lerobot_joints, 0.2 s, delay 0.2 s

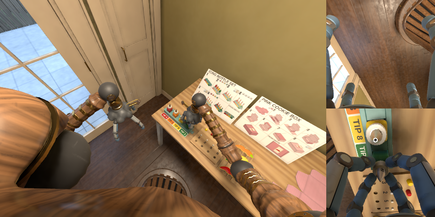R joints 35 26 -73 104 27 -110 127, 569 -53 105, -1 0 -100, 16 -99 0, 34, tips 0 -28 179, 27 0 179, 0 25 179, -26 0 178. L joints -82 -52 78 147 58 -116 136, 365 341 268, -1 0 -100, 0 -100 0, 195, tips 0 110 179, 110 0 179, 0 -110 179, -110 0 179. Torso joints 521. Base. Camera 103 23 933, 53 16 -83, 29 -96 0
{"right_j1.pos": 34.8, "right_j2.pos": 26.4, "right_j3.pos": -72.8, "right_j4.pos": 103.8, "right_j5.pos": 27.0, "right_j6.pos": -110.1, "right_j7.pos": 126.8, "right_grip.pos": 17, "right_thumb_x.pos": 0.0, "right_thumb_y.pos": -28.4, "right_thumb_z.pos": 178.8, "right_index_x.pos": 27.2, "right_index_y.pos": 0.0, "right_index_z.pos": 178.6, "right_middle_x.pos": 0.4, "right_middle_y.pos": 25.3, "right_middle_z.pos": 178.6, "right_ring_x.pos": -26.0, "right_ring_y.pos": -0.1, "right_ring_z.pos": 177.7, "left_j1.pos": -81.8, "left_j2.pos": -51.7, "left_j3.pos": 77.7, "left_j4.pos": 147.0, "left_j5.pos": 58.3, "left_j6.pos": -115.5, "left_j7.pos": 135.8, "left_grip.pos": 100, "left_thumb_x.pos": 0.0, "left_thumb_y.pos": 109.8, "left_thumb_z.pos": 178.8, "left_index_x.pos": 109.8, "left_index_y.pos": 0.0, "left_index_z.pos": 178.8, "left_middle_x.pos": 0.0, "left_middle_y.pos": -109.8, "left_middle_z.pos": 178.8, "left_ring_x.pos": -109.8, "left_ring_y.pos": 0.0, "left_ring_z.pos": 178.8, "t1.pos": 521.1, "forward.pos": 0.0, "left.pos": 0.0, "turn_left.pos": 0.0}

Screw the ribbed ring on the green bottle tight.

{"right_j1.pos": 33.3, "right_j2.pos": 27.6, "right_j3.pos": -70.4, "right_j4.pos": 106.3, "right_j5.pos": 28.6, "right_j6.pos": -113.6, "right_j7.pos": 128.0, "right_grip.pos": 21, "right_thumb_x.pos": 0.0, "right_thumb_y.pos": -29.8, "right_thumb_z.pos": 179.3, "right_index_x.pos": 31.5, "right_index_y.pos": 0.0, "right_index_z.pos": 178.9, "right_middle_x.pos": -0.3, "right_middle_y.pos": 30.7, "right_middle_z.pos": 178.8, "right_ring_x.pos": -30.1, "right_ring_y.pos": 0.0, "right_ring_z.pos": 178.1, "left_j1.pos": -81.8, "left_j2.pos": -51.6, "left_j3.pos": 77.7, "left_j4.pos": 147.0, "left_j5.pos": 58.3, "left_j6.pos": -115.5, "left_j7.pos": 135.8, "left_grip.pos": 100, "left_thumb_x.pos": 0.0, "left_thumb_y.pos": 109.8, "left_thumb_z.pos": 178.8, "left_index_x.pos": 109.8, "left_index_y.pos": 0.0, "left_index_z.pos": 178.8, "left_middle_x.pos": 0.0, "left_middle_y.pos": -109.8, "left_middle_z.pos": 178.8, "left_ring_x.pos": -109.8, "left_ring_y.pos": 0.0, "left_ring_z.pos": 178.8, "t1.pos": 521.2, "forward.pos": -0.1, "left.pos": 0.0, "turn_left.pos": 0.0}
